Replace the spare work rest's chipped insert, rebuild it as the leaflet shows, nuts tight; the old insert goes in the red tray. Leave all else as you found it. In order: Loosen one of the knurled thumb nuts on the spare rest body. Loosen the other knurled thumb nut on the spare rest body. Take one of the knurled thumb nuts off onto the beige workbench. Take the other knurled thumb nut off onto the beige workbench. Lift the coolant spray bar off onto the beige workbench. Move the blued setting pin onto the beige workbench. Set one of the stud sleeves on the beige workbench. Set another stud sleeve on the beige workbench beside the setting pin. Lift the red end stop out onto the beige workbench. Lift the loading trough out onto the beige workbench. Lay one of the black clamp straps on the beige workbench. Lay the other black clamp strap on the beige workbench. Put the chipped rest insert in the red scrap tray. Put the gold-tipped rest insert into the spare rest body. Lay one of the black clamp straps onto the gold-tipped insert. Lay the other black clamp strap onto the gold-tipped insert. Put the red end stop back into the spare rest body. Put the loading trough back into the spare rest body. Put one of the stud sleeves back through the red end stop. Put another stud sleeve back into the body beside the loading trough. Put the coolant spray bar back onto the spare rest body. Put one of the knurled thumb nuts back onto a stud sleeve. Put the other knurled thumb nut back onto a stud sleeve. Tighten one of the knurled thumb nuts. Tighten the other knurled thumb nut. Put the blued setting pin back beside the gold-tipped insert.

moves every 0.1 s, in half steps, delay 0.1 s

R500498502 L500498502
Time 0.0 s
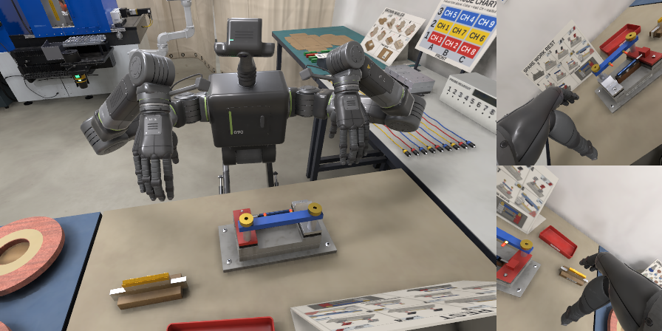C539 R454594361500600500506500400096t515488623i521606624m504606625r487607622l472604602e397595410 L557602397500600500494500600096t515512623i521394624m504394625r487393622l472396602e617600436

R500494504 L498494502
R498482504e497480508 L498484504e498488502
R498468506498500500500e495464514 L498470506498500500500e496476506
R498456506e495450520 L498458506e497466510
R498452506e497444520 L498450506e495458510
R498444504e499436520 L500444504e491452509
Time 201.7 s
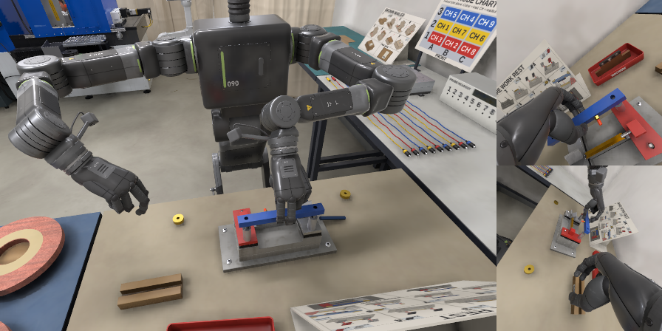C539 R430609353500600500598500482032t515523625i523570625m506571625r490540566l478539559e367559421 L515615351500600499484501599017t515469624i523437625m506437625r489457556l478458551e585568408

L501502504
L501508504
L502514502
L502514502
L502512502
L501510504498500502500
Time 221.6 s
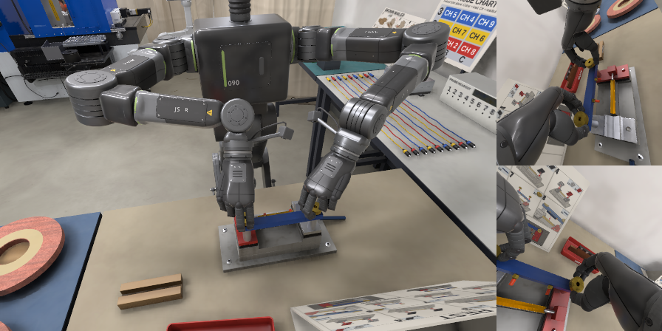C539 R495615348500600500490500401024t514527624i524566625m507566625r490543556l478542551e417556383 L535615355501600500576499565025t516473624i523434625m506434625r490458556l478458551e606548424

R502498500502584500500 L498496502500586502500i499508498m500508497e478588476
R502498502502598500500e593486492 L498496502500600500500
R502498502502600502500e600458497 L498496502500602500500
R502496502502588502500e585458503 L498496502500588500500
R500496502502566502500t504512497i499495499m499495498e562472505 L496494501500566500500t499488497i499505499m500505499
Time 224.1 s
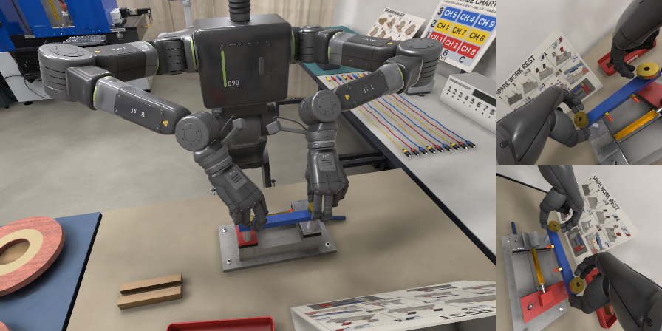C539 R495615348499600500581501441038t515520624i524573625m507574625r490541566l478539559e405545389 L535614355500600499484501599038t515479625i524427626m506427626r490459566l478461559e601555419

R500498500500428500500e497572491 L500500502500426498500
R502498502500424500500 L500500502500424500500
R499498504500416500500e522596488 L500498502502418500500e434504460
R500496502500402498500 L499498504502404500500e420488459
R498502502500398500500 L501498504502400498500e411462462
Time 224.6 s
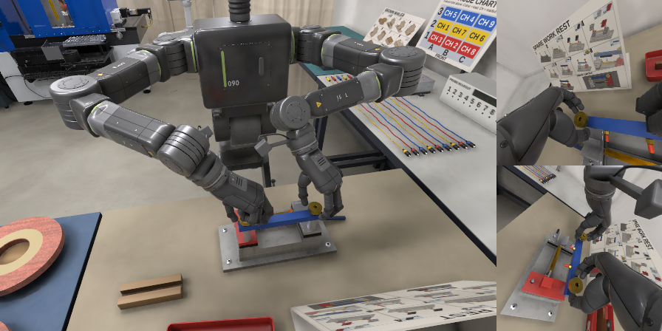C539 R495614348500600500600500504038t515520624i524573625m507574625r490541566l478539559e406560387 L535615355500600499425500566038t515479625i524427626m506427626r490459566l478461559e588557409

R502496502500410498500 L500496502500412498500e422460472
R503498505500430500500t500504500i500497500m500496500 L502496502500430498500t500495500i500504500m500504500e436468481
R503498505500456500500t500505500i500496500m500495500 L501498504500456500500t500494500i500505500m500505500
R501498504498476502500i500496500m500495500 L501496504500476500500t500494500i500506500m500505500
Rt500504500i500495500m500495500 Lt500495500i500506500m500506500
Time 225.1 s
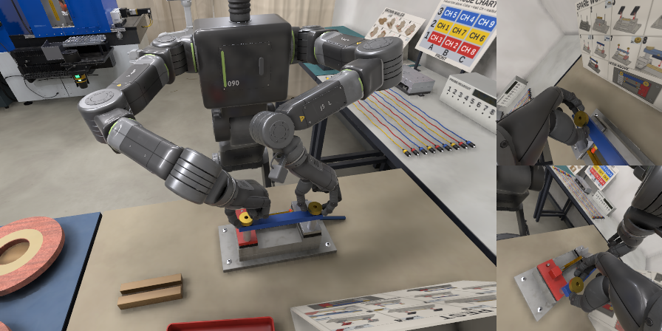C539 R495615348501600501579499561031t515524624i524570625m507570625r490541566l478539559e421566382 L535615355501600500401501511029t515475625i524431626m506430626r490459566l478461559e571550403

R502498502t500499500i500496500m500495500 Lt500494498i500503499m500503498
Rt501504499i500499500m500498499 Lt501486496i499506498m500506497r500500497l501500498
Rt501513497i499496499m500495498r500500498l501500498 Lt501479493i498509497m499509496
Rt502521494i499493497m499493496r500500497 Lr500500497l501500497
R500498502500504500500t502521494i499491497m499491496l501500497 L502498502500502500500t501479493i498511497m499511496r500500497
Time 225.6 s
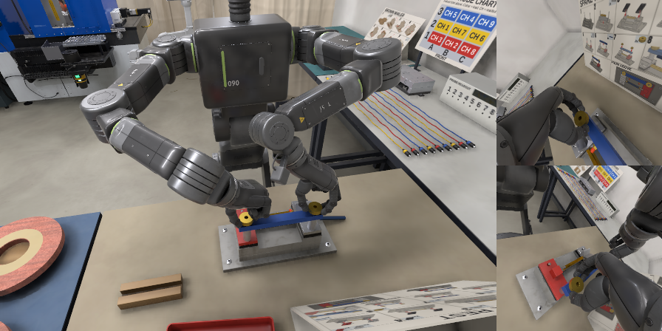C539 R495615348500600500578500563026t515526624i524567625m507567625r490541564l479539558e423566382 L535615355501600500400501509025t516472624i524433625m506432625r490459563l479461557e570550403

R502498502500508500500t502521494i499490497m499490496r500500497 L502498502500506500500t501480494l501500498
R501496504500520500500m500490497r500500497l501500498 L501498504500520500500i499511497r500500497l500500498
R501498504500536500500l500500498 L501498504500538502500
R502498502500564500500t502520494r500500497l500500498 L502498502500564502500r500499497l500500498e542478518
R502498502500590500500t502516496i498492499m500492498l500500498 L502498502500590500500
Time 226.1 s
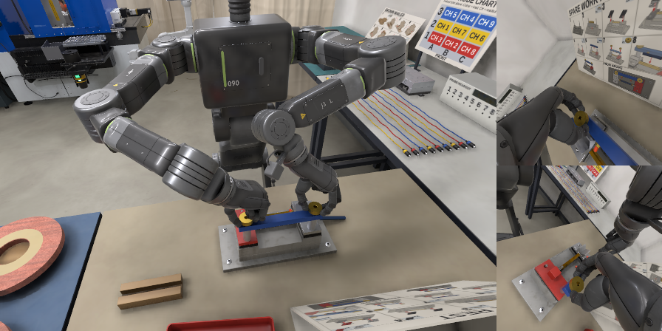C539 R495615348500600500588500547024t515527624i524566625m506566625r490541560l479539555e419567383 L535615355500600500404500528024t516472624i524433625m505432625r490460560l479461554e573549404

R502498502500600500500t501514497i498493499m500494498r500501497l500501498e429474524 L502498502500598500500m501510497r500499498l500499498
R502498502500594500500t502515496m500493497l500501498 L502498502500594500500
R502498502500586500500t502518495i499491497m500491497e461452515 L502498502500586502500
R502498502498582500500t503521494i499490497r499501499l500501499 L502498500500580502500r500499499l500499499e562496539
R502498502500580500500m499491497l500501499e489480504 L502498500500578500500
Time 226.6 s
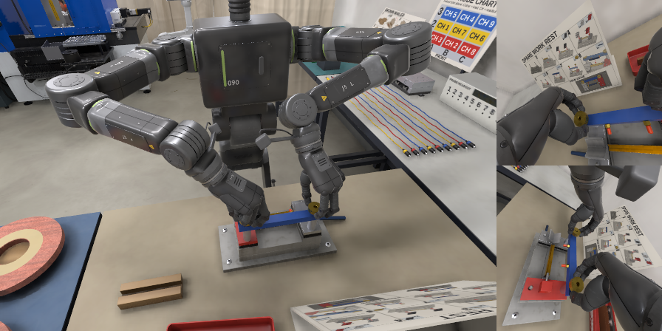C539 R495615348500600500595500470025t514526624i524566625m507566625r490541557l479540552e404560388 L535615355500600500453500588025t515472624i524434625m506432625r490459557l478460552e589545412

R502498502500580500500r500501499 L502498500500578500500
R500498502500582500500t504521494r500501499l500501499 L500498500500582502500e552506540
R502498502500588500500e529500487 L500498502500586502500e544494538
R502498500500590500500 L500498502500588502500
R502498500500584500500 L500498502500582500500
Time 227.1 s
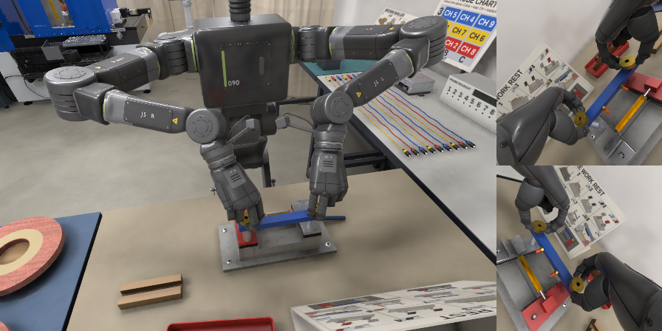C539 R495615348500600500552500414024t514527624i524566625m506566625r490543556l478542551e404556388 L535615355501600500523500597025t515473624i524434625m506433625r490458557l478459551e602545421

R500498500500576502500 L500498500500576500500
R500498500500572502500e560496480 L500498500500570500500e507508505
R500498500500574502500 L498498500500572502500e507546497
R500498500500576502500 L498498500500574500500
R500498500502576502500 L498498500500578502500
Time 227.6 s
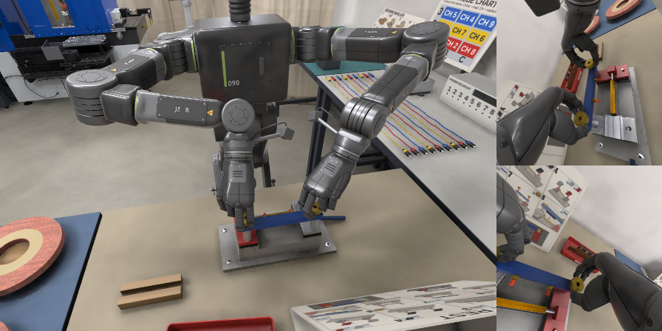C539 R495615348501600500489500401024t514527624i524566625m506566625r490543556l478542551e418556383 L535615355501600500577499564025t515473624i524434625m506433625r490458557l478459551e606548424

R500498500502586500500e579510490 L498498502500588500500e476594473
R500498502502600500500e595482492 L498498502500600500500
R500498502502600502500e594456498 L498498502502600500500
R500496502502586502500t506521494i498491497m500490496e581452504 L496496501502586500500
R500496502500562502500t503511498i499495499m500495499e560474505 L496496501500562500500t500489497i499505499m500504499
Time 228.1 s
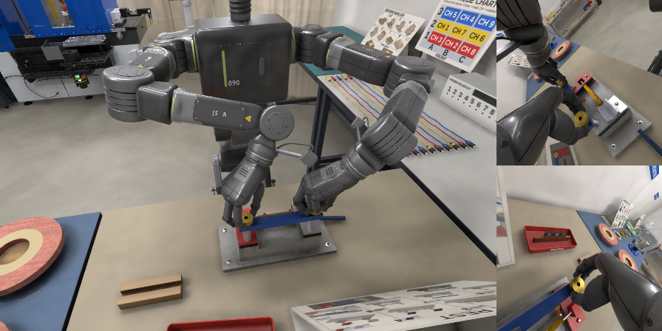C539 R495615348500600500422500437024t513527624i524566625m506566625r490543556l478542551e437553381 L535615355500600500600500491025t516473624i524434625m507433625r490458557l478459551e599565417

R499496504500538502500t500499500i501500500m500499500e536486504 L495496503500538500500t499500500i500501500m500500501
R499496504502518500500i500501500m500501500 Lt499501500i500499500m500499500
R500498502502502500500t500499500i500502500m500501500e508486503 L497498504500502498500t499501500i500498500m500498500
R499498504502486500500t501498500i500502500m500502500e500484502 L497498504500486498500t499501500i500498500m500497500
R499496504500468500500t501497500i500503500m500502500 L499498504500468498500t499502500i500497500m500497500
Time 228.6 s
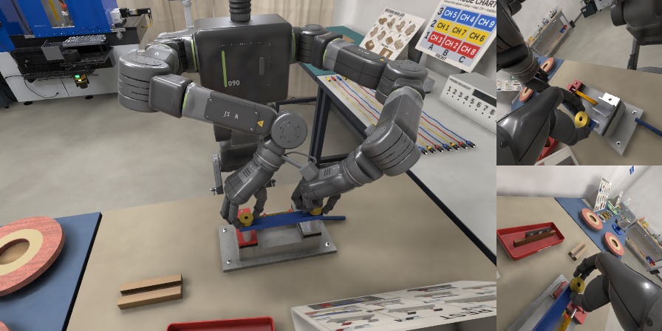C539 R495615348500600500411500455029t512525624i524568625m506568626r490543556l478542551e445548381 L535615355500600499595500470030t517476625i524432625m507432626r490458557l478459551e592566412

R497496504500442500500t501496500i500504500m500505499r500500503l500498503 L499498504500442498500t499504500i500496500m500496500r500501502l500501501
R497498504500414500500t501497500r500499504l500499503e437476503 L500500502500414498500r500502506l501502505
R497498504500400500500t501498500i500502500m501503500r500498507l501498506 L500498502500400500500t499502500
R497498504500404500500m501500500l501500504 L497496504498404502500i499499500e548464541
R498498502500412500500t501500500r500501503l500500503 L497496504498412502500r500500502l500500502
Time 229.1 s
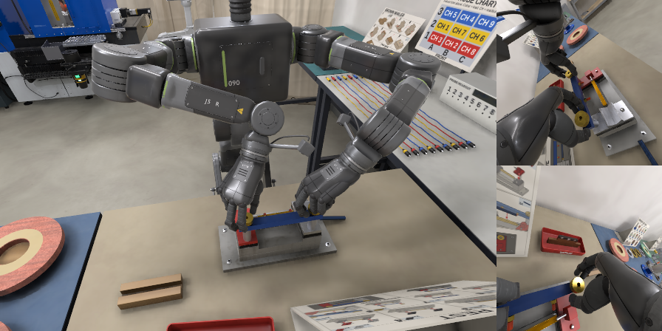C539 R496615348499600500455500411037t514521624i524572625m506574625r490541562l478540556e434543382 L535615355501600500594499533038t515480625i524428625m507427626r490460562l479461556e603564421

R496498499500418498500r500500502l500500502 L498496502500418500500r500500502l500500502
R496498499500422498500i499501500r500500502 L498498502500420500500r500500502
R498500502500424498500 L498500502500422500500r500500502l500500502e500490500
R498498502500422498500r500499501l500500501 L497498504500420500500r500500502
R498498502500416500500r500499501 L500498502500414500500
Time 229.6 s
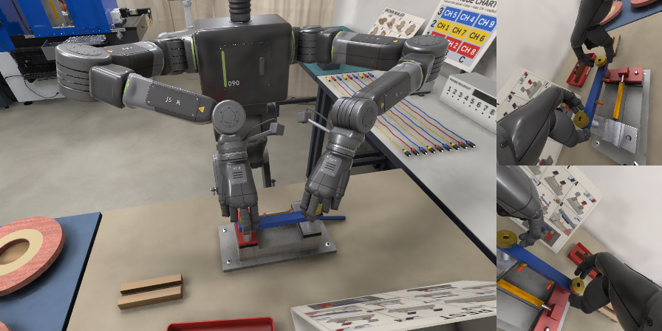C539 R495615348500600500524500403038t515521624i523573625m507573625r490541565l478540558e416544385 L535615355501600500551499586038t515480625i523427625m507427626r490460565l478461559e608555425

R498498502502412500500l501499501e454502516 L498494500498410500500
R498500502502416498500 L498496500498414500500
R498498500500426498500 L498498500498424500500
R500498500500430498500 L500500502500428498500
R500496500500430498500e492542497 L500498502500428498500
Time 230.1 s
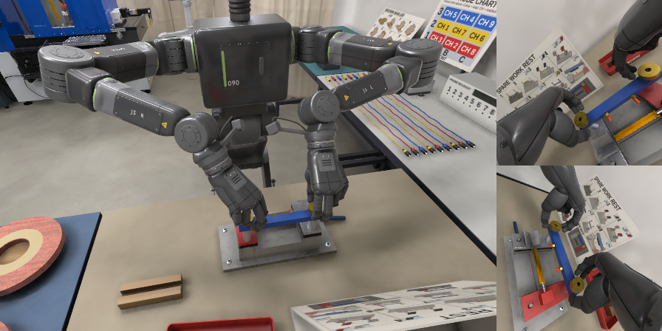C539 R495615348499600500582501442038t515521624i523573625m507573625r490540566l479539559e405545389 L535615355500600499482501598038t515480625i523427625m507427626r490460566l478461559e601556419

R500496500500428498500e495574493 L500498502500426498500
R500498502500424500500e510594490 L500498502500424500500
R500500502500416500500e531592485 L500500502502418500500
R500500502500404500500 L500500502502404500500e421492462
R502500502500398500500 L501502504502400498500e411470462
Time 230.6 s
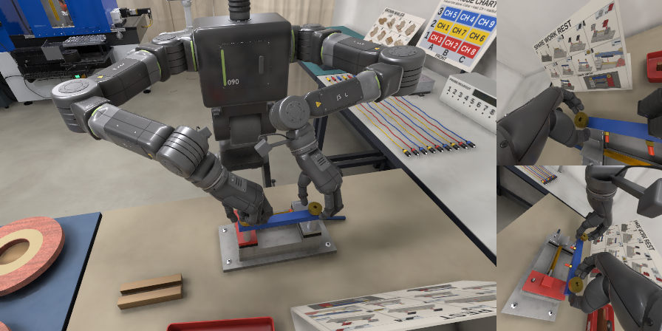C539 R495615348500600501600500505038t515521624i523573625m507573625r490540566l479539559e406562387 L535615355500600500424500565038t515480625i523427625m507427626r490460566l478461559e587557409

R504494503498410498500 L502494502500412498500e422456472
R501498504500434500500t500504500i500496500m500496500 L501496504500434498500t500494500i500504500m500505500e442466484
R501496504500460500500t500505500i500495500m500495500 L501494504500458500500t500493500i500505500m500506500
R502498502500480500500 L501496504500480500500t500493500i500505500m500506500
R502498502498496502500t500504500i500495500m500495500 L501498504500498500500t500495499i500505500m500501499
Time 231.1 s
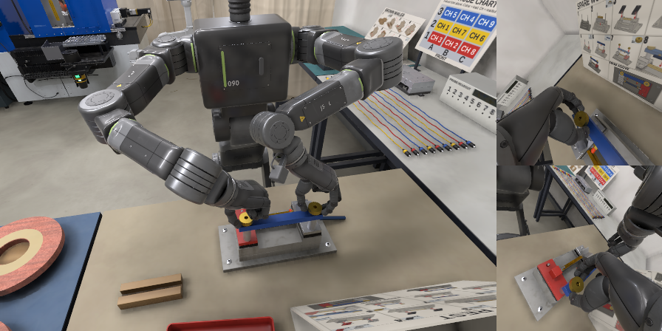C539 R495615348500600501580499561030t515524624i523569625m506569625r490540566l479539559e421567382 L535615355500600500401500511029t515475625i523431625m507431626r490460566l478461559e571550403

R502498502498512502500t500501500i500499500m500499500 L500500502500512500500t500493498i500502499m500504498
R500498502500530502500t501509498i500496499m500497499r500500499l500500499 L500500502500530500500t501485496i499506498m499507497r500500497l501500498
R500498502500552500500t502517495i499493498m499494497r500500497l500500497 L500498502500552500500t501479493i499510497m499511496
R500498502500582500500t503521494i499491498m499491497l501500497 L502498502500582500500r500500497l501499497e555474524
R502498502498598500500t503519494i499491497r500500497e420480526 L502498502500598500500r500500497
